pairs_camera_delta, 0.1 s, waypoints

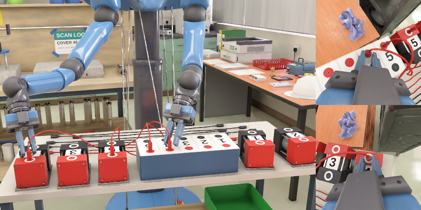R -402 141 1074, 32 90 -31, -88 15 -46, 22. L 45 118 1133, -28 90 -32, -90 -13 43, 22. Base. Camera 1399, -1 -96 -29

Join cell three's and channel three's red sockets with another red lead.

R: position x=-3 y=-33 z=+16 rotation rx=+2.2 ry=-4.8 rz=+3.9 | L: position x=+19 y=-33 z=+17 rotation rx=+3.6 ry=+3.8 rz=-3.5 | base forward=+0 left=+0 turn_left=+0.0
